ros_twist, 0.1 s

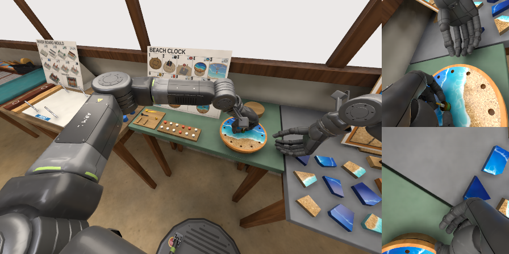R 538 -148 830, 6 83 -56, -4 -55 -83, 21, tips 15 29 124, 21 65 126, 4 65 126, -12 65 122, -27 67 109. L 537 -18 826, 0 1 -100, -58 82 1, 9, tips 17 -30 106, 18 -65 108, 6 -43 74, -10 -41 66, -21 -39 59. Base. Camera 159 31 1253, 59 29 -75, 37 -93 -7

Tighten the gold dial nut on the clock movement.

right_twist: {linear: {x: 0.000, y: 0.000, z: 0.000}, angular: {x: 0.00, y: 0.00, z: 0.00}}
right_gripper: {position: 0.021}
right_thumb: {thumb_x: 0.000, thumb_y: 0.000, thumb_z: 0.000}
right_index: {index_x: 0.000, index_y: 0.000, index_z: 0.000}
right_middle: {middle_x: 0.000, middle_y: 0.000, middle_z: 0.000}
right_ring: {ring_x: 0.000, ring_y: 0.000, ring_z: 0.000}
right_little: {little_x: 0.000, little_y: 0.000, little_z: 0.000}
left_twist: {linear: {x: 0.000, y: 0.007, z: 0.000}, angular: {x: 0.01, y: 0.02, z: 1.59}}
left_gripper: {position: 0.009}
left_thumb: {thumb_x: 0.000, thumb_y: 0.000, thumb_z: 0.000}
left_index: {index_x: 0.000, index_y: 0.000, index_z: 0.000}
left_middle: {middle_x: 0.000, middle_y: 0.000, middle_z: 0.000}
left_ring: {ring_x: 0.000, ring_y: 0.000, ring_z: 0.000}
left_little: {little_x: 0.000, little_y: 0.000, little_z: 0.000}
cmd_vel: {linear: {x: 0.000, y: 0.000}, angular: {z: 0.00}}
